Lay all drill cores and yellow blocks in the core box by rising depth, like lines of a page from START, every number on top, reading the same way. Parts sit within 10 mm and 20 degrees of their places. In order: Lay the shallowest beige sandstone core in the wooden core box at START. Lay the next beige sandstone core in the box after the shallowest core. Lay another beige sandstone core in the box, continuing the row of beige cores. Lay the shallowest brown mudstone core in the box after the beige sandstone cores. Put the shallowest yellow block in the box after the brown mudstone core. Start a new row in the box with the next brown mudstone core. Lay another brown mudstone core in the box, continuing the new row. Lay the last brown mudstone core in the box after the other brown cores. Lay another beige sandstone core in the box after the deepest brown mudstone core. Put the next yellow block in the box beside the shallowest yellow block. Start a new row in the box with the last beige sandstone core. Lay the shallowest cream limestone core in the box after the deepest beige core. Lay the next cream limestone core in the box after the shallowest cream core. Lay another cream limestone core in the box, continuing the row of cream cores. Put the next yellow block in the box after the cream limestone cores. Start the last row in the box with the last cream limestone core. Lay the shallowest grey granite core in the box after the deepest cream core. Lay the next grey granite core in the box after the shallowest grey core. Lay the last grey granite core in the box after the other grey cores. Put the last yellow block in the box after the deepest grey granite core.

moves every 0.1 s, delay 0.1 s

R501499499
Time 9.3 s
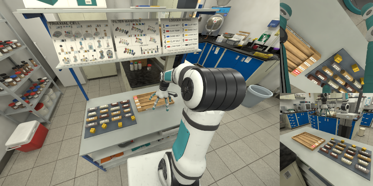C542 R545648385500600500402500482158t500410647i585472647m553573647r447573647l415472647e543537296

Ri502499499l498499499
Ri510497495l490497495
Ri519494490l481494490
Ri518494489l482494489
Ri517495487l483495487
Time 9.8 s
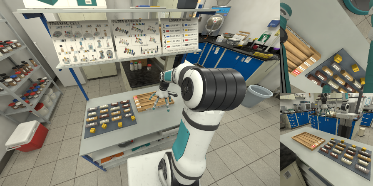C542 R545648385500600500402500482158t500410647i600467640m553573647r447573647l400467640e543537296

Ri509497492l491497492
Ri509497492l491497492
hold
Ri504499496l496499496
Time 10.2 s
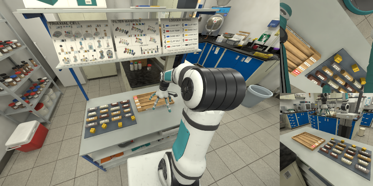C542 R545648385500600500402500482158t500410647i611464631m553573647r447573647l389464631e543537296

R495501500500503500500t500504500m498497500r502497500
R487504501500507500500t500507500m496494500r504494500
R475508503501512500500t500510500m494492500r506492500
R462512506501518500500t500510500m494492500r506492500
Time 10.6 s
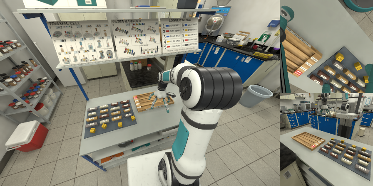C542 R541649386500600500401500490152t500416647i613464629m549568647r451568647l387464629e542537297

R452516507501524501500t500508500m494492500r506492500
R446518509501527501500t500506500m494492500r506492500
R444518509501527501500t500505500m494491500r506491500
R443518509501527501500t500506500m494491500r506491500
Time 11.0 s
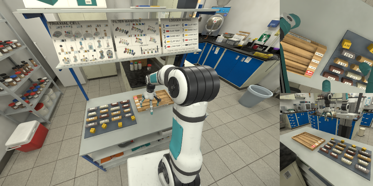C542 R519657390501600501404500526128t500427647i613464629m542558647r458558647l387463629e536539303

R444518508501528502500t500507500m494491500r506491500
R444519509502528502500t500508500m493491500r507491500
R444519509502528502500t500508500m493491500r507491500
R444518509501528502500t500508500m493491500r507491500
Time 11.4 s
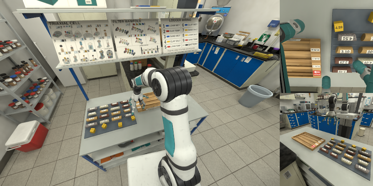C542 R494666395500600503423499564104t500436647i613464629m534547647r466547647l387463629e526545313

R445518510501528502500t500508500m493491500r507491500
R445518510501528502500t500508500m493491500r507491500
R448517508501526502500t500509500m493491500r507491500
R452515507502524502500t500509500m494491500r507491500
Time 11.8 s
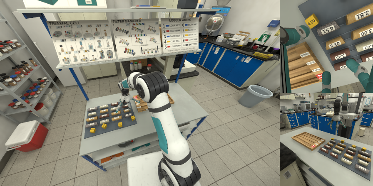C542 R469674399500600503457497590079t500446647i613464629m526536647r474536647l387463629e514555321

R463512506502519502500t500510500m497495500r503495500
R475508504501513502500t500511499m497496499r502496499
R487503502500507502500t500511499
Rt500506500
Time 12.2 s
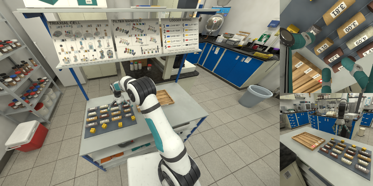C542 R454679402500600505481495598059t500459647i613464629m521529647r479529647l387463629e505564326

Rt500504500
Rt500502499i499500501m498497499r502498499l501500501
Rt500507497i496501504m496493498r505493498l504501504
R501499500t500501500i500500501m500500501r501500500l500500501
